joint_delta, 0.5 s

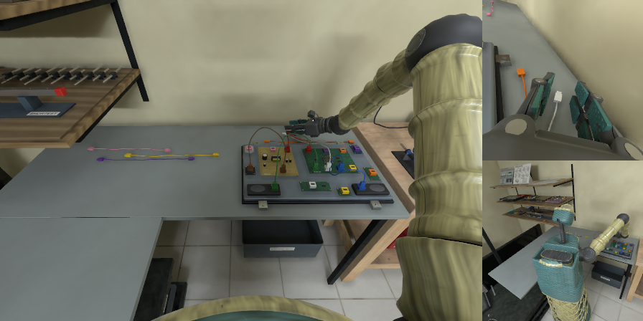R joints 120 30 -6 80 84 -51 40, 932 -447 915, 68 60 -43, 66 -75 0, 40. Torso joints 640. Base. Head -12 42. Camera 132 -20 1495, 72 -16 -67, -22 -98 0

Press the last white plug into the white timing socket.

R492500505501518504487500 B500500500
